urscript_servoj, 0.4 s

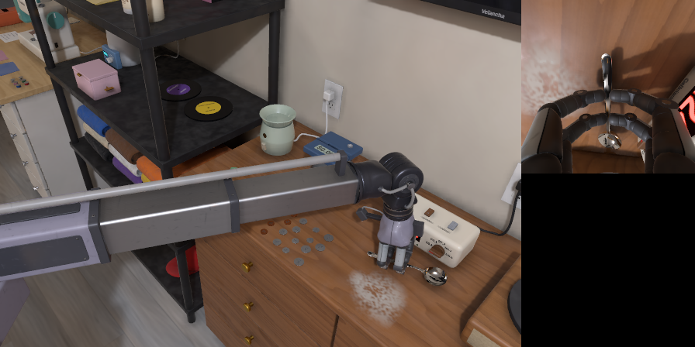R joints 73 206 209 -7 -83 -44, 294 -895 18, -8 -16 -98, 88 -47 0, 4, tips 18 -10 131, 18 10 130, -18 8 130, -18 -9 131. Torso joints 775. Camera -356 -611 782, 78 3 -62, 4 -100 0
servoj([1.2717, 0.206, 0.209, -0.1242, -1.4428, -0.7725])
rq_move(248)
set_thumb([0.018, -0.010, 0.131])
set_index([0.018, 0.010, 0.130])
set_middle([-0.018, 0.008, 0.130])
set_ring([-0.018, -0.009, 0.131])
set_torso([0.775])

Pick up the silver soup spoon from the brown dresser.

rq_move(255)
set_thumb([0.018, -0.007, 0.129])
set_index([0.018, 0.004, 0.128])
set_middle([-0.018, 0.004, 0.128])
set_ring([-0.018, -0.004, 0.128])
set_torso([0.817])
